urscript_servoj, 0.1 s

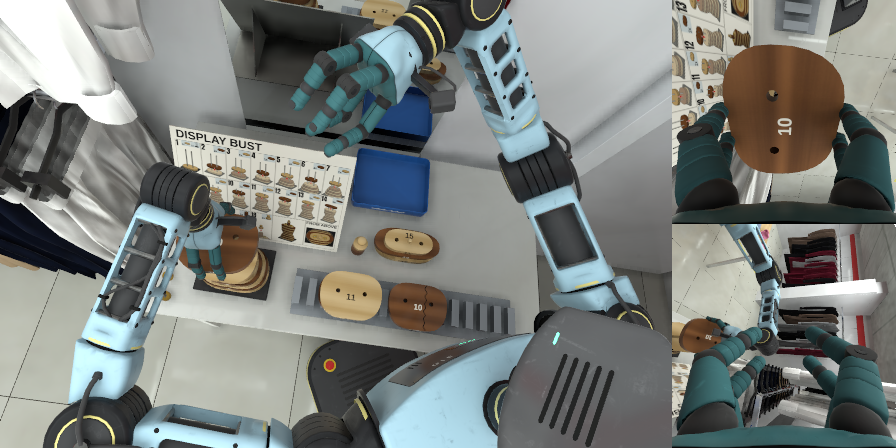R joints 97 1 -38 59 120 -83 -31, 431 124 642, -32 90 -29, 0 31 95, 44, tips 19 -30 131, 19 30 131, -19 30 131, -19 -30 131. L joints 101 65 -87 103 99 -101 16, 455 304 304, -3 -3 -100, -92 39 1, 112, tips 18 64 131, 19 -65 131, -19 -65 131, -19 64 131. Torso joints 730. Base. Camera 203 226 1006, 28 -20 -94, -35 -93 9
servoj([1.6907, 0.0228, -0.6663, 1.0350, 2.0999, -1.4556, -0.5336]) # right
rq_move(154) # right
set_thumb([0.019, -0.030, 0.131]) # right
set_index([0.019, 0.030, 0.131]) # right
set_middle([-0.019, 0.030, 0.131]) # right
set_ring([-0.019, -0.030, 0.131]) # right
servoj([1.7571, 1.1399, -1.5247, 1.8031, 1.7351, -1.7606, 0.2816]) # left
rq_move(0) # left
set_thumb([0.018, 0.064, 0.131]) # left
set_index([0.019, -0.065, 0.131]) # left
set_middle([-0.019, -0.065, 0.131]) # left
set_ring([-0.019, 0.064, 0.131]) # left
set_torso([0.730])
set_base([0.000, 0.000, 0.0000])

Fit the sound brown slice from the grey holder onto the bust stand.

servoj([1.6861, 0.0250, -0.6648, 1.0424, 2.0994, -1.4493, -0.5320]) # right
rq_move(152) # right
servoj([1.7218, 1.1640, -1.5392, 1.8215, 1.6687, -1.7155, 0.1679]) # left
rq_move(32) # left
set_thumb([0.018, 0.043, 0.136]) # left
set_index([0.019, -0.029, 0.136]) # left
set_middle([-0.019, -0.030, 0.135]) # left
set_ring([-0.019, 0.030, 0.136]) # left
set_base([0.000, 0.000, 0.0004])
